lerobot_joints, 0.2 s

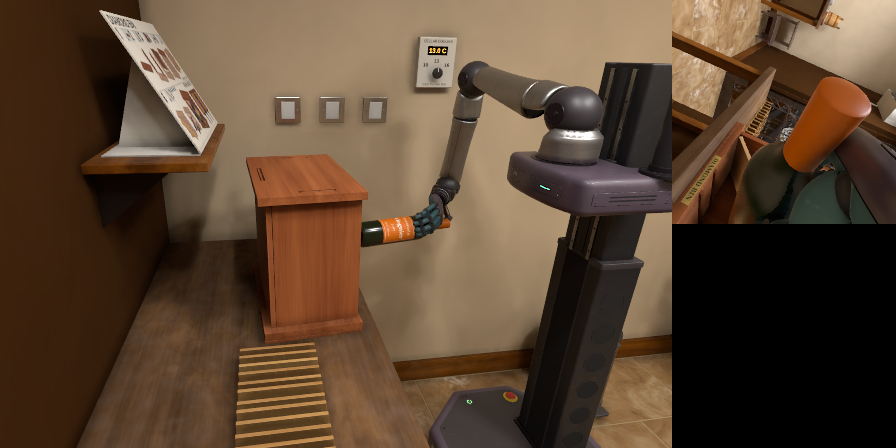R joints 78 81 -1 86 52 84 111, 314 -268 151, 93 17 -31, -18 98 0, 67, tips 18 9 125, 22 91 125, 6 91 126, -11 83 122, -26 83 111. Torso joints 844. Base. Camera 756 889 631, -17 -92 -37, -99 17 2
{"j1.pos": 77.9, "j2.pos": 81.2, "j3.pos": -0.6, "j4.pos": 86.5, "j5.pos": 51.7, "j6.pos": 83.6, "j7.pos": 110.7, "grip.pos": 70, "thumb_x.pos": 18.3, "thumb_y.pos": 9.1, "thumb_z.pos": 124.8, "index_x.pos": 22.4, "index_y.pos": 91.2, "index_z.pos": 125.1, "middle_x.pos": 5.8, "middle_y.pos": 90.9, "middle_z.pos": 125.5, "ring_x.pos": -11.1, "ring_y.pos": 82.9, "ring_z.pos": 122.1, "little_x.pos": -26.3, "little_y.pos": 82.6, "little_z.pos": 110.9, "t1.pos": 843.7, "forward.pos": 0.0, "left.pos": 0.0, "turn_left.pos": 0.0}

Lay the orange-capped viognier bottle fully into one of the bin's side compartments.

{"j1.pos": 79.4, "j2.pos": 84.6, "j3.pos": 0.1, "j4.pos": 80.8, "j5.pos": 55.5, "j6.pos": 87.5, "j7.pos": 118.5, "grip.pos": 54, "thumb_x.pos": 13.3, "thumb_y.pos": 56.2, "thumb_z.pos": 109.8, "index_x.pos": 19.5, "index_y.pos": 58.2, "index_z.pos": 121.1, "middle_x.pos": 5.5, "middle_y.pos": 73.5, "middle_z.pos": 123.3, "ring_x.pos": -10.1, "ring_y.pos": 80.1, "ring_z.pos": 121.1, "little_x.pos": -27.5, "little_y.pos": 86.0, "little_z.pos": 109.6, "t1.pos": 844.2, "forward.pos": 0.2, "left.pos": 0.1, "turn_left.pos": 0.0}
